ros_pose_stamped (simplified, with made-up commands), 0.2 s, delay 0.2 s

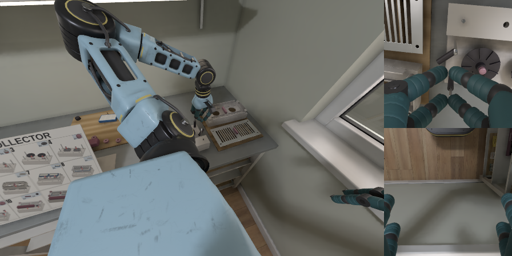R 410 -22 275, 0 0 -100, 0 100 0, 112, tips 19 -66 131, 19 66 131, -19 66 131, -19 -66 131. L 254 485 153, 5 6 -100, -99 -12 -5, 0, tips 18 8 131, 19 -8 131, -19 -8 131, -19 8 131. Base. Head 72 49. Camera 75 76 578, 20 63 -75, 95 -30 0
right_pose: {position: {x: 0.4100, y: -0.0218, z: 0.2752}, orientation: {x: 0.000, y: -1.000, z: 0.000, w: 0.000}}
right_gripper: {position: 0.1117}
right_thumb: {thumb_x: 0.0186, thumb_y: -0.0658, thumb_z: 0.1312}
right_index: {index_x: 0.0186, index_y: 0.0657, index_z: 0.1312}
right_middle: {middle_x: -0.0186, middle_y: 0.0657, middle_z: 0.1312}
right_ring: {ring_x: -0.0186, ring_y: -0.0657, ring_z: 0.1312}
left_pose: {position: {x: 0.2537, y: 0.4848, z: 0.1533}, orientation: {x: -0.749, y: 0.662, z: 0.002, w: 0.037}}
left_gripper: {position: 0.0003}
left_thumb: {thumb_x: 0.0183, thumb_y: 0.0083, thumb_z: 0.1306}
left_index: {index_x: 0.0186, index_y: -0.0082, index_z: 0.1305}
left_middle: {middle_x: -0.0186, middle_y: -0.0077, middle_z: 0.1310}
left_ring: {ring_x: -0.0186, ring_y: 0.0077, ring_z: 0.1309}
base: {forward: 0.0000, left: 0.0000, turn_left: 0.000}
head: {pan: 1.262, tilt: 0.851}

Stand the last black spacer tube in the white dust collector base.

right_pose: {position: {x: 0.4108, y: -0.0211, z: 0.2748}, orientation: {x: 0.000, y: -1.000, z: 0.001, w: 0.001}}
left_pose: {position: {x: 0.2911, y: 0.4987, z: 0.0955}, orientation: {x: -0.514, y: 0.857, z: 0.005, w: 0.027}}
left_gripper: {position: 0.0225}
left_thumb: {thumb_x: 0.0183, thumb_y: 0.0200, thumb_z: 0.1309}
left_index: {index_x: 0.0186, index_y: -0.0185, index_z: 0.1310}
left_middle: {middle_x: -0.0186, middle_y: -0.0198, middle_z: 0.1313}
left_ring: {ring_x: -0.0186, ring_y: 0.0192, ring_z: 0.1313}
base: {forward: -0.0001, left: 0.0000, turn_left: 0.000}
